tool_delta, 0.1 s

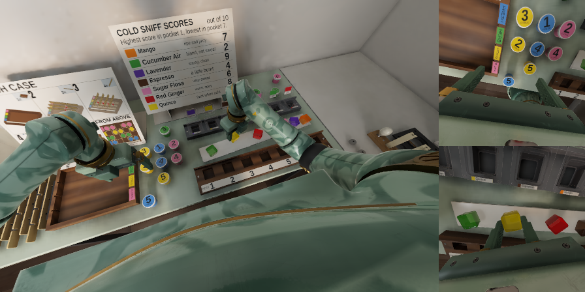R 59 511 321, 0 100 0, 78 0 63, 37. L -274 431 138, 0 100 0, 95 0 30, 110. Base. Camera 574, 0 89 46, 100 0 0

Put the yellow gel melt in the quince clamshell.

R537492481500500512496 L500500500 B500500500
